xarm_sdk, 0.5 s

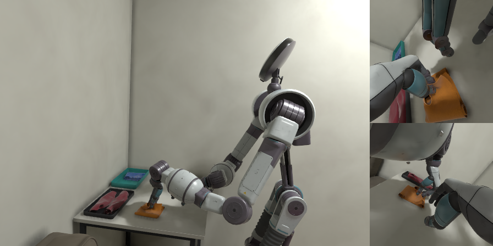R 512 78 74, 45 -6 -89, 88 -13 45, 44, tips 21 26 154, 30 90 155, 6 90 155. L 660 103 31, 26 20 -94, -13 98 17, 0, tips 21 -49 154, 32 -64 155, 6 -60 154. Base. Camera 293 1400 704, 16 -98 -14, -98 -17 6
right.set_servo_cartesian([512.0, 77.6, 73.6, 153.0, -0.1, 81.5])
right.set_gripper_position(313)
right.move_thumb(20.8, 25.9, 153.6)
right.move_index(30.0, 90.2, 154.8)
right.move_middle(5.9, 90.0, 154.6)
left.set_servo_cartesian([660.0, 102.7, 31.4, 170.0, 16.4, -175.6])
left.set_gripper_position(0)
left.move_thumb(21.4, -48.6, 153.8)
left.move_index(31.9, -63.7, 155.3)
left.move_middle(6.3, -60.2, 154.0)
base.move(0.0, 0.0, 0.0)

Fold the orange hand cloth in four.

right.set_servo_cartesian([511.8, 77.4, 73.6, 153.0, -0.1, 81.5])
right.set_gripper_position(315)
right.move_thumb(21.0, 25.6, 153.6)
right.move_index(30.0, 90.4, 154.8)
left.set_servo_cartesian([661.5, 93.6, 31.2, 173.8, 15.9, -174.5])
left.set_gripper_position(4)
left.move_thumb(21.7, -48.4, 152.9)
left.move_index(29.2, -71.0, 153.1)
left.move_middle(6.0, -68.4, 154.1)
